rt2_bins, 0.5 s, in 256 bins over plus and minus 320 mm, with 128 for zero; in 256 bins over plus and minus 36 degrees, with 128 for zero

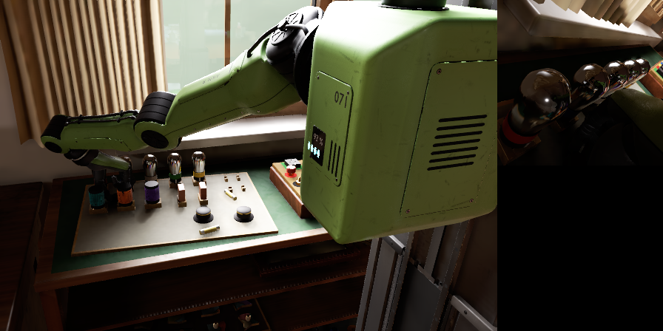R 356 -635 26, -4 4 -100, -93 -37 2, 19, tips 15 30 124, 24 64 125, 6 64 125, -10 41 61. Base. Camera 350 377 569, -30 -85 -43, -95 32 3

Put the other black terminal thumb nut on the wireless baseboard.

0 128 128 133 128 130 128 245 128 129 128 128 128 128 128 128 128 128 128 126 128 128 128
